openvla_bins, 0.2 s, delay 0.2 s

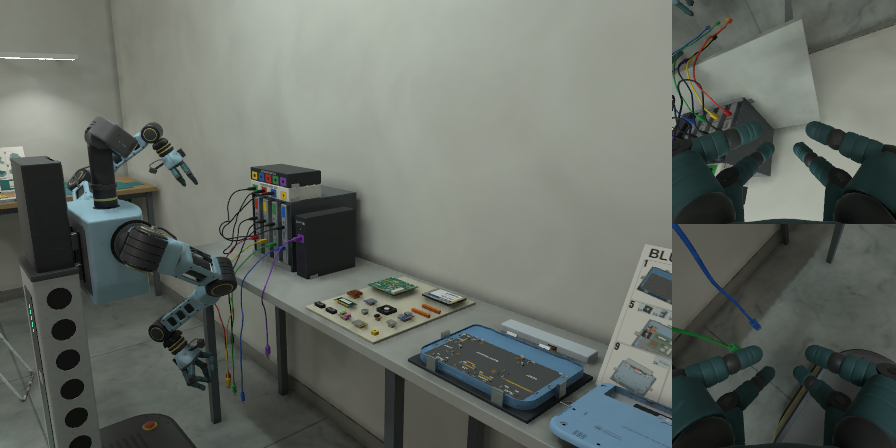R -408 500 1672, 62 77 12, -25 34 -91, 36, tips 19 -26 111, 19 26 111, -19 18 131, -19 -18 131. L -536 -150 1926, 51 78 36, -31 -22 93, 37, tips 19 27 111, 19 -26 111, -19 -18 131, -19 19 131. Base. Camera 1324, -1 -97 -24

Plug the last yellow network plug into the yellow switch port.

125 134 144 133 89 107 83 128 128 128 128 128 128 128 128 128 128 128 128 128 128 128 128 128 128 85 128 128 128 128 128 128 128 128 128 128 128 128 128 128 128
